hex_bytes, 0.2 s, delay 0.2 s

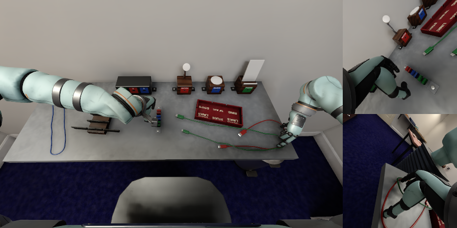R 448 506 196, 0 100 0, -51 0 -86, 58, tips 13 -9 103, 12 87 104, 5 36 62. L -80 449 266, 2 100 -4, -25 -3 -97, 19, tips 14 -17 91, 14 -61 91, 5 -37 62. Base. Head 0 50. Camera 515, 0 86 51, 100 0 0

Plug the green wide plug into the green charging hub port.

8038047FE80080080043E8068ED8577F871085F8007FF7F192275486980082584BC30800800800800800800800800800800800800800800
